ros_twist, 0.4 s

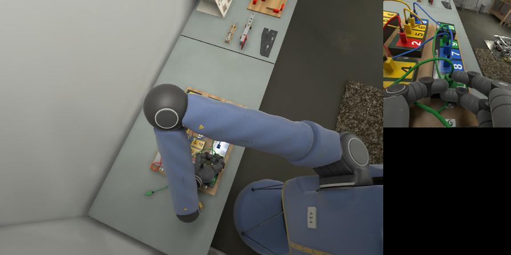R 448 -324 909, -47 -65 -60, -86 49 14, 0, tips 0 -9 158, 15 17 165, -15 -1 156. Base. Camera 507 -107 2005, 4 -32 -95, -100 3 -5

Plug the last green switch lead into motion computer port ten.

twist: {linear: {x: 0.000, y: 0.000, z: 0.000}, angular: {x: 0.00, y: 0.00, z: 0.00}}
gripper: {position: 0.021}
thumb: {thumb_x: 0.000, thumb_y: -0.083, thumb_z: 0.030}
index: {index_x: 0.000, index_y: 0.078, index_z: 0.024}
middle: {middle_x: 0.000, middle_y: 0.069, middle_z: 0.019}
cmd_vel: {linear: {x: 0.000, y: 0.000}, angular: {z: 0.000}}
